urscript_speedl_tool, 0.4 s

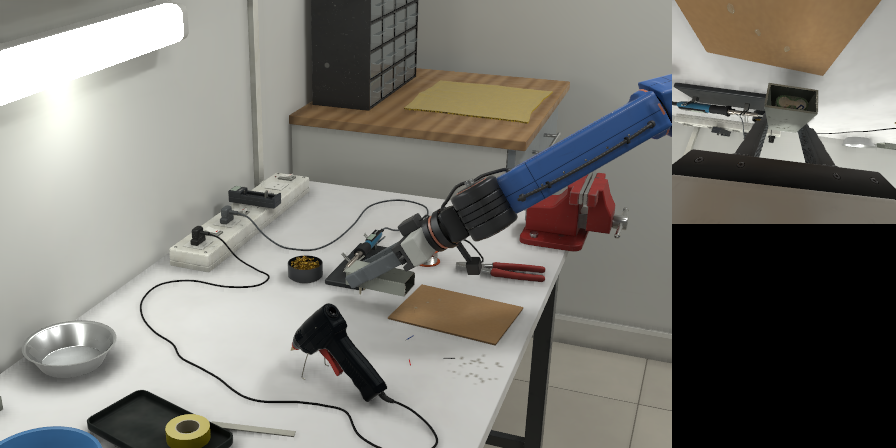R 43 730 1531, -73 59 34, -42 0 -91, 51. Camera 790, 0 38 92, 100 0 0

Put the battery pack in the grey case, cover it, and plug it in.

speedl(in_tool([-0.119, -0.034, -0.023, -0.01, 0.66, 0.01]), a=5)
rq_move(174)
